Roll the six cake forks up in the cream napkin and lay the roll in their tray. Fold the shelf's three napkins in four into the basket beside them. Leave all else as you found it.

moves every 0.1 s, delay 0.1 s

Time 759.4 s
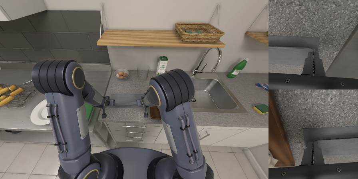C548 R518665364494584553401500488002e525547294 L453664362502585553400500504001e453542300 E503548

R501505502506500501500 L500508495506500500500
R501505502506500501500 L501507495507500499500
R501505502507500500500 L501507495507500499500
R501505502507500500500 L500506495506500500500
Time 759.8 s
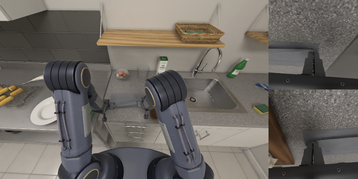C548 R518667366493580560401500488002e522549296 L453667361503579561400500504001e455545304 E503548

L500504496
R501501500 L500501498
L500499499501500500500
L500499499
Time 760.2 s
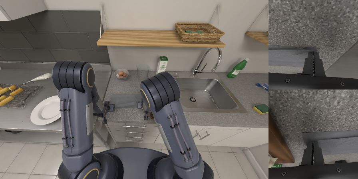C548 R518668366492577564401500488002e519552297 L453669360503577564400500504001e457547307 E503548

L500500498500500500500
R501499499500501500510 L500500499499500500510
R501499499500501500506 L500499499500500500506
hold
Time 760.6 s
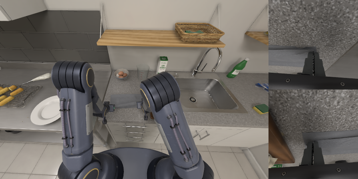C548 R518668366493577564401500488002e519552297 L453669360503577564400500504001e456547307 E503548

hold
L501499499
hold
R500499499500500500505 L501499499500500500506
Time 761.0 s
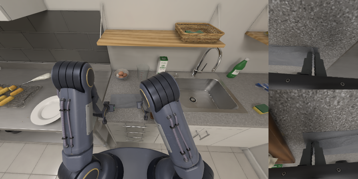C548 R518668366493577564401500489005e519552297 L453669360503576564400500504005e457547307 E503548

hold
hold
hold
hold
hold
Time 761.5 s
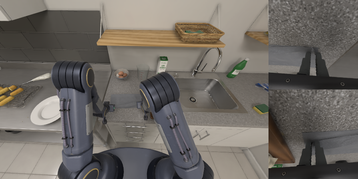C548 R518668366493577564401500489010e519552297 L453669360503576564400500504011e457547307 E503548

R501499498501500501506 L500499499500500500506
hold
R500499499500500500505 L501498499500500500505
R500498499 L501498498
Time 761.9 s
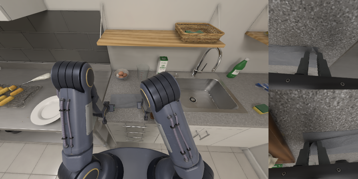C548 R518668366492576564401500489016e519552297 L453669360503577564400500504017e456547307 E503548

R500498498 L500498498
R500497495499500500500 L500497496499500500500
R500495492498500500500 L500495494497500501500
R500491489497500500500 L500491492497500501500
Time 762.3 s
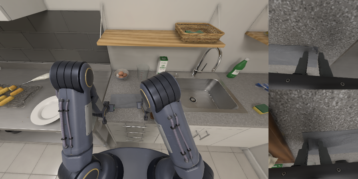C548 R518668365493577563401500489021e519551296 L453668359503577564400500504022e456546306 E503548

R500489487497500499503 L500489491497500500503
R500488488497500499500 L500487491497500500500
R500487491496500500505 L500487493497500500505
R501487495495500500500 L501487496495500500500
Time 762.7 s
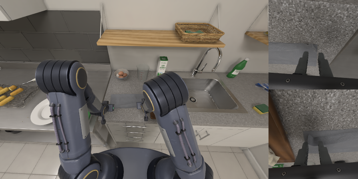C548 R518664361493580560401500489021e521547291 L453664356503580560400500504022e454542300 E503548

R501487498493500499505 L501487499493500500503
R500486500492500499500 L500486501492500501500
R500485502492500499500 L500486502492500501500
R501485505492499499500 L501485505492500500500
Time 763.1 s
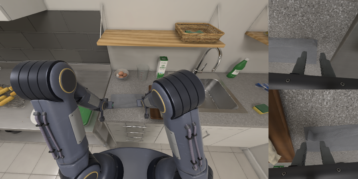C548 R518658360494585552401500489029e527542287 L453659355502585552400500504029e451538292 E503548

R501485507492500499504 L501484507492500500504
R501483509492500499500 L501483509492500501500
R500483510492500499500 L501483509492500501500
R501489506495500500500 L501489506495500500500
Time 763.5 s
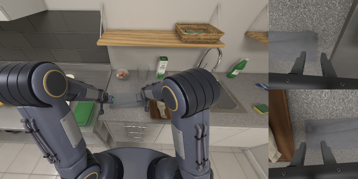C548 R518652363495591541401500488033e532540287 L453652358502591542400500504033e448536288 E503548

hold
hold
R500500499
R500499500500499499503 L501499499500500500503
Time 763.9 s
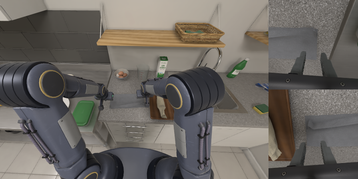C548 R518649365495593537401500488033e534540288 L453650360502593538400500504033e447536287 E503548

R500498504499493498500
R501497507498486496505 L501499500499499500506
R501497509498483495500 L502499501
R500497509498482495508 L502499501498499500503
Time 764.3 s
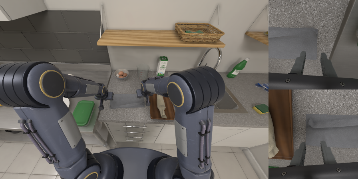C548 R518649367495593535402503479033e536541290 L453650360502593537400500504038e448536287 E503548

R499497508498482495500 L502499500
R499497509498482495503 L502498500499499500503
R498497508498482495500 L503499500499499500500
R498498508498482494503 L503499500499499500500
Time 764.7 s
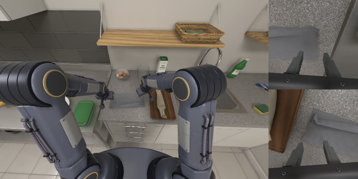C548 R517648371493595531412509453044e541543294 L454649361501594535400500502044e448536288 E503548

R498498508498482494500 L504499500498499500500
R498498508498483495500 L504499500498499500505
R497499508497483495500 L504499500499499500500
R497499507497482495505 L504499500499499500503
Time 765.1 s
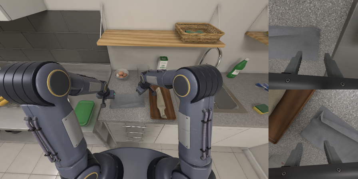C548 R516647375494596526428513432047e543545299 L455649361501595532400501501049e450536289 E503548

R497499507498482495500 L504499500499499500500
R497499507498483495503 L505499500499499500503
R496499507498483495500 L505499500499499500500
R496499506498482495503 L505500500498499500500
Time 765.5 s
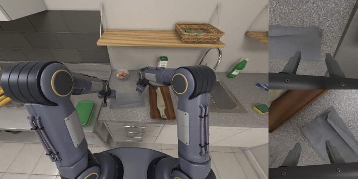C548 R515647378495598520449515415055e544549304 L457649362500595531400501499055e451537290 E503548

R496499506498482494500 L505500499
R496499505498483495500 L506499499499499501505
R496499505498483495500 L505499499499499500500
R496499505498482495500 L506499500499499500500
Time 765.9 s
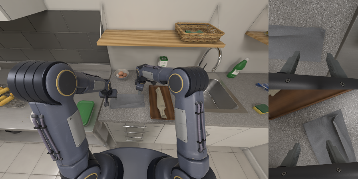C548 R513647381498599516474515404058e543553308 L459649362499596529400500498060e453537290 E503548

R495500505498482496500 L506500500499499500500
R493500505498482498503 L508500500499500500500
R492501505498481499500 L510500499499500500500
R492502505498481500500 L511500499499500500500
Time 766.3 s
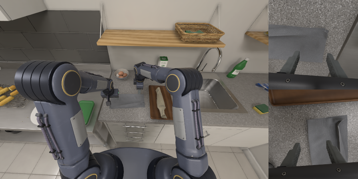C548 R511647384500599513502513401058e543557312 L461650362499596527400500497060e455537291 E503548

R491503504497481500500 L512501499499500500500
R489502505497481499500 L513502499499500500500
R489503505498482499500 L514502498499500500500
R488504505498482499500 L515502498499500500500
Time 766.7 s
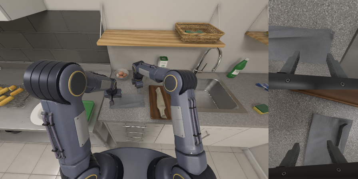C548 R507648386498600508530508405061e543562316 L466650362499597526400500497060e458538292 E503548

R488504505498481500500 L516502498499500500500
R488505505498481500500 L515503498499500500500
R488505504498481499500 L515503499499500500500
R488505503497482499500 L515503499
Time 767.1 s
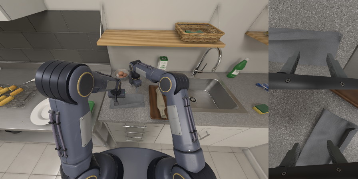C548 R501650389497600504555505416061e540569321 L473652362499597524400500497060e463539293 E503548

R488505503497482499500 L514503498499500500500
R489505503498481499500 L513504498
R489505502498481500500 L513504498499500500500
R491505501498482500500 L512504499
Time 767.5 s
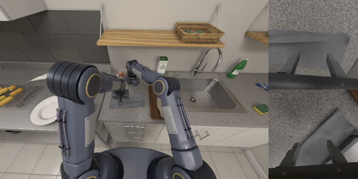C548 R496653390498600499576501435061e535577324 L479653362499597523400500497060e467540294 E503548

R492506501498482499500 L510504499499500500500
R492505500498482499500 L508504499
R492506499498484500500 L506504499
R493505499499487501500 L505505499
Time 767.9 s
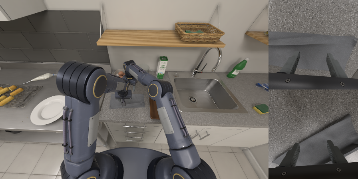C548 R492655391500600495591498458061e531585326 L483655362499598521400500497060e470542296 E503548

R493506499500488501500 L505505499
R494506498500488501500 L505506499
R494507497500488500500 L505507499
R494507497500489500500 L504507500
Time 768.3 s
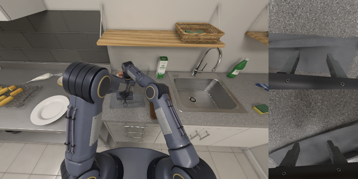C548 R489658391500600494597499476061e528589327 L485658362499598521400500497060e472543297 E503548

R494507496500489501500 L503507500
R495508495500488501500 L503508499
R496507495500488501500 L503508499
R496507495499490501500 L502507499
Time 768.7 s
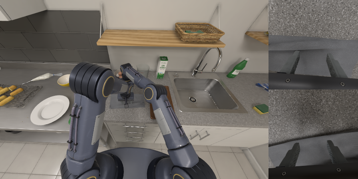C548 R487662390500600494600499493061e527591327 L486662362499598521400500497060e474545299 E503548

R498504496499494501500 L501504499
R500501498500497500500
hold
hold
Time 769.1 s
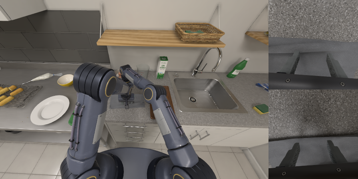C548 R486664389500600493600500503061e526592327 L487664362499598521400500497060e475546300 E503548

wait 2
R501503497 L500503502
R501506496 L500507504
R501506497 L501508503
R500505497 L501507501
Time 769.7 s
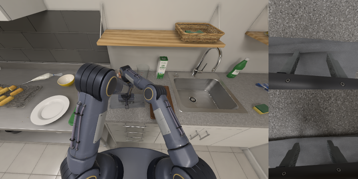C548 R486665389500600493600500503061e527592327 L487665363499598521400500497060e475547302 E503548

R500506496 L500506499
R500505497 L500506497
R500505497 L500505495
R500505497 L500505495
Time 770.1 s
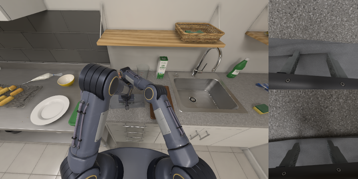C548 R486668388500600493600500503061e527592328 L487668363499598521400500497060e476549304 E503548

R501505498 L500504495
R501505499 L501504495
R500505498 L501503496
R500504498500500500497 L500503496
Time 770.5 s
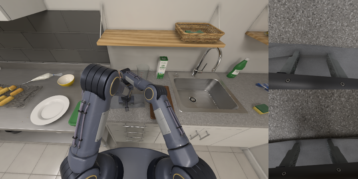C548 R486670388500600493600500503061e527593328 L487671362499598521400500497060e477549304 E503548

R500503498 L500502497
R501503499 L500502497
R501502499500500500496 L500502497499500500500
R501502499500500500509
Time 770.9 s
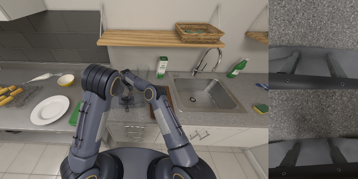C548 R486672388500600493600500503061e527593328 L487671361499598522400500497060e477550304 E503548

hold
R500502499500500500495 L500502498500500500490
L500502498500500500490
R501502498500500500490 L500502498500500500490
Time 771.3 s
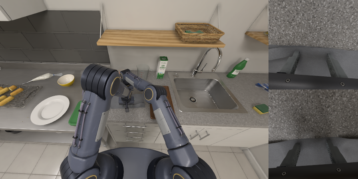C548 R486672388500600493600500503060e527594328 L487671361500598521400500497060e477550305 E503548

R501502498500500500490
hold
R500502499500500500504 L499502499499500500503
R500502499500500500496 L499502499499500500495
